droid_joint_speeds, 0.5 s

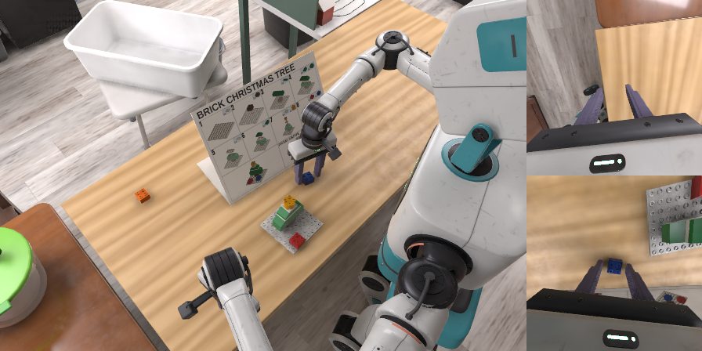R joints 87 28 -98 107 -95 83 -68, 408 -85 22, 0 0 -100, 54 84 0, 54. L joints 80 84 -75 119 -89 95 -68, 360 390 102, 0 0 -100, 97 -23 0, 54. Torso joints 375. Base. Camera 168 575 1001, 30 -49 -82, -86 -51 0

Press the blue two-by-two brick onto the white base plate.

[-0.01, 0.00, 0.00, -0.01, -0.01, 0.00, 0.00, 0.89, 0.00, 0.00, 0.00, 0.00, 0.00, 0.00, 0.00, 0.58, 0.000, 0.000, 0.000, 0.000]
